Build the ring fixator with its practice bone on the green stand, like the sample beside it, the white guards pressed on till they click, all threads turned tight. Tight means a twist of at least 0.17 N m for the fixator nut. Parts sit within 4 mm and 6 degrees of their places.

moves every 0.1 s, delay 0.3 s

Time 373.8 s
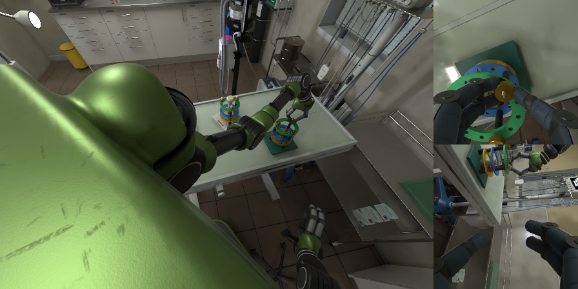C556 R583653273547517587508401515049t500466645i512533646m488533646e519644153 L605661395499600501592501462014t500517645i512484646m488486646e530611340 E552557

L499498498499510500500t500502500i500498500m500498500
L499498498500499500500t500504500i500496500m500496500
L499499499500479500500t500505500i500495500m500494500
L499500499500459500500t500507500i500494500m500491500
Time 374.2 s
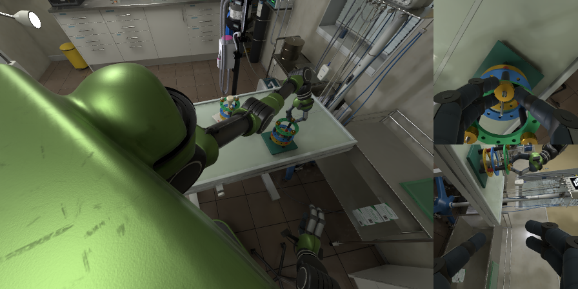C556 R583653273547517587508401515049t500466645i512533646m488533646e519644153 L605660395500600500571500430018t500518645i512483647m488485647e533599345 E552557

L499500498500444500500t500504500m500493500
L499498498501437500500t500497500i500503500m500503500
L499499498501434500500i500506500m500505500
L500499499501434499500
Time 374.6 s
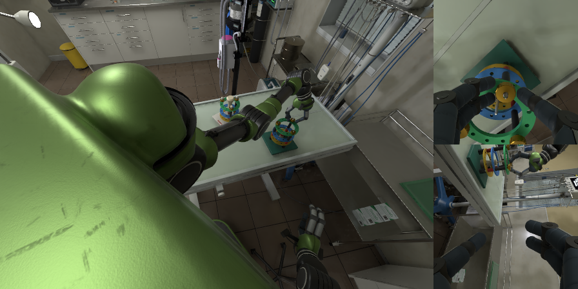C556 R583653273547517587509401515049t500466645i512533646m488533646e519644153 L605660395499600500589501454029t500524645i512478647m488478647e531607342 E552557

L501499499501448499500t500495500i500506500m500505500
L501499499501468499500t500495500i500506500m500505500
L500499498500486499500t500495500i500506500m500505500
L499499499500496500500t500499499i500502499m500501499
